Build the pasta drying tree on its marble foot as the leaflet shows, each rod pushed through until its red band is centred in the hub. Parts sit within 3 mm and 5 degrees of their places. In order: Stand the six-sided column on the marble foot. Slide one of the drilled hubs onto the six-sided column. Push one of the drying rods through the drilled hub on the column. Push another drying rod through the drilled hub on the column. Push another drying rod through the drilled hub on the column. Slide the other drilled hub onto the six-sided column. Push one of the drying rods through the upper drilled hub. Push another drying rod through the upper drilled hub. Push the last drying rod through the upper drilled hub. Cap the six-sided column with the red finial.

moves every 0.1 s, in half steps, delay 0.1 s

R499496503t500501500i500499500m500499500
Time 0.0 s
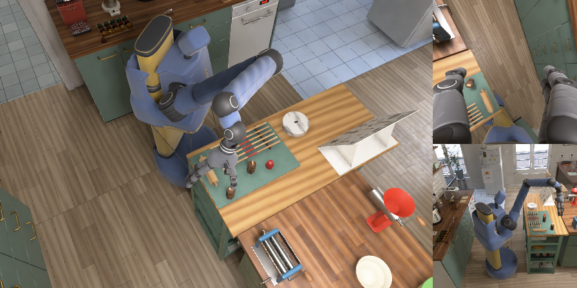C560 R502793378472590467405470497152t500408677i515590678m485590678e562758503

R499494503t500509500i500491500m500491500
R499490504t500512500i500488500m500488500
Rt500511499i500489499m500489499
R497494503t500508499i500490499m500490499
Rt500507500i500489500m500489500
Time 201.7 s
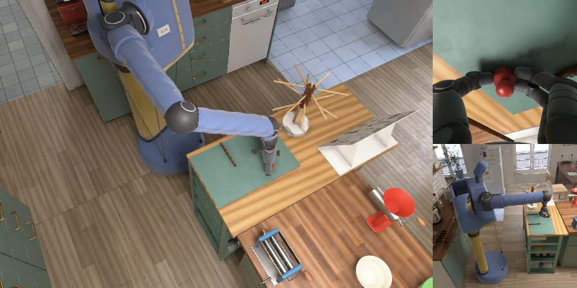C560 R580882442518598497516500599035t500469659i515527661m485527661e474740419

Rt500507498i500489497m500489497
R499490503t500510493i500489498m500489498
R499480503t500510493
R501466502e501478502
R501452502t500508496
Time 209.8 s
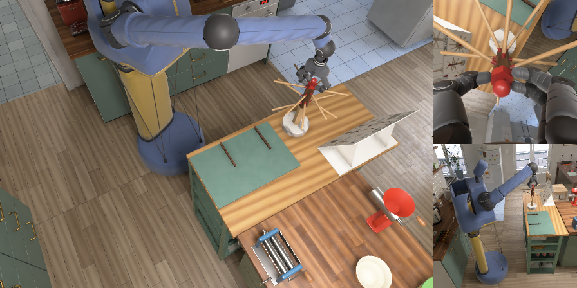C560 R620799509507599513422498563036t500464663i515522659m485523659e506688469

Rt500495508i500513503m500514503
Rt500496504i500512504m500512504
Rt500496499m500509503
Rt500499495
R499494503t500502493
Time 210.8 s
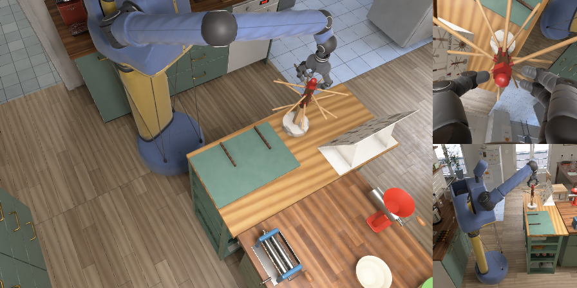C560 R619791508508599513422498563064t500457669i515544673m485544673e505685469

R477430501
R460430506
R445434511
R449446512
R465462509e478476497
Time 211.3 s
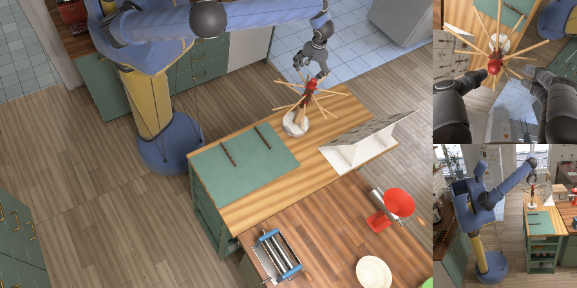C560 R609773508508599513423498563070t500453675i515546677m485546677e495674467

R486480509
R498494507
hold
hold
hold
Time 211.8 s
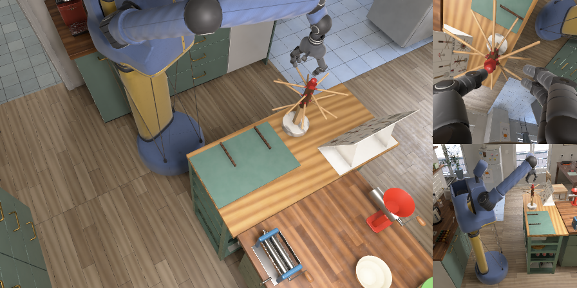C560 R607770509507599513422498563070t500453675i515546677m485546677e492670466

hold
hold
hold
hold
hold
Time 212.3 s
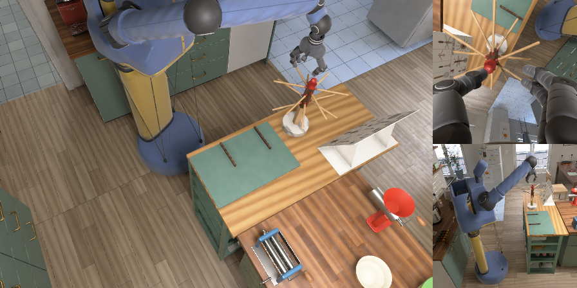C560 R606770509507599513422498563070t500453675i515546677m485546677e492670466

hold
hold
hold
hold
hold
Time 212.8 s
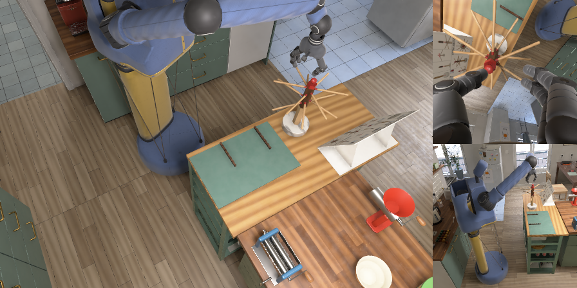C560 R606770509507599513422497563070t500453675i515546677m485546677e492670466

hold
hold
hold
hold
hold
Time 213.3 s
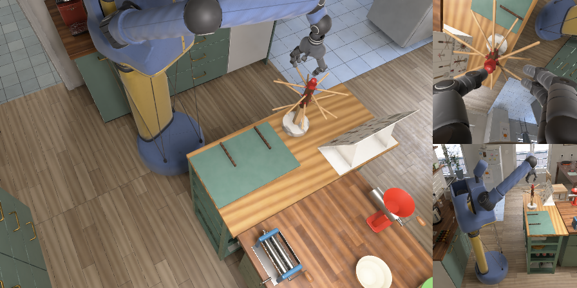C560 R606770509507599513422497563070t500453675i515546677m485546677e492670466

done
